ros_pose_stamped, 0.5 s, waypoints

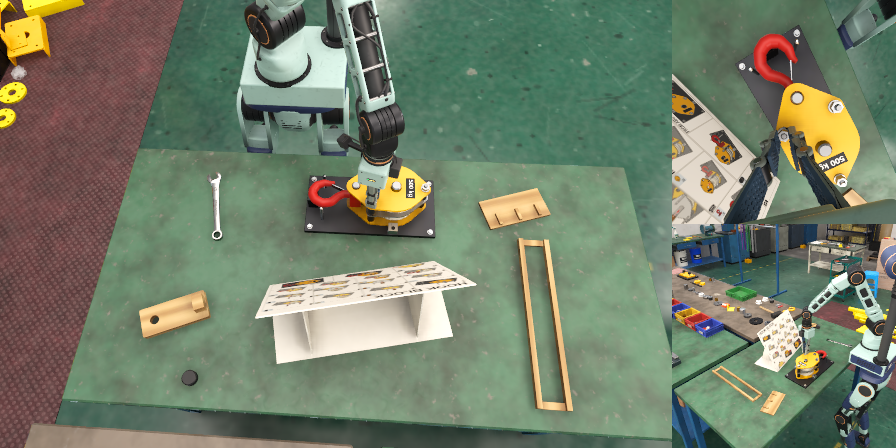R 370 251 140, 0 0 -100, -97 23 0, 16. Base. Camera 913 221 1096, -44 -5 -90, -7 100 -2
pose: {position: {x: 0.3705, y: 0.2514, z: 0.1396}, orientation: {x: 0.622, y: -0.783, z: 0.001, w: 0.001}}
gripper: {position: 0.0162}
base: {forward: 0.0000, left: 0.0000, turn_left: 0.000}

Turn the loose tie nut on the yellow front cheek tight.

pose: {position: {x: 0.3713, y: 0.2495, z: 0.1381}, orientation: {x: 0.589, y: -0.808, z: 0.004, w: 0.002}}
gripper: {position: 0.0264}
base: {forward: 0.0000, left: -0.0001, turn_left: 0.000}
